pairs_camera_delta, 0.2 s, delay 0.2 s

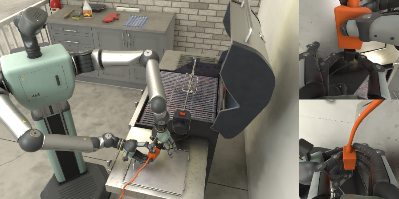R 11 276 1233, 95 30 -5, -24 85 47, 24, tips 0 -21 144, 23 18 146, 0 21 146, -23 20 146. L 55 244 1292, 0 70 71, -85 -38 38, 21, tips 0 20 144, 23 -78 145, 0 -19 146, -23 -78 145. Camera 1056, -1 -79 -61

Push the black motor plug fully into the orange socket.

R: position x=+1 y=-2 z=+4 rotation rx=+0.0 ry=-0.1 rz=+0.1 grip=-15 thumb thumb_x=+0 thumb_y=+20 thumb_z=-8 index index_x=+0 index_y=-9 index_z=-3 middle middle_x=+0 middle_y=-19 middle_z=-8 ring ring_x=+0 ring_y=-14 ring_z=-5 | L: position x=-5 y=+3 z=-9 rotation rx=-0.2 ry=+0.0 rz=+0.1 grip=-14 thumb thumb_x=+0 thumb_y=-24 thumb_z=-12 index index_x=+0 index_y=+0 index_z=+0 middle middle_x=+0 middle_y=+37 middle_z=-21 ring ring_x=+0 ring_y=+0 ring_z=+0
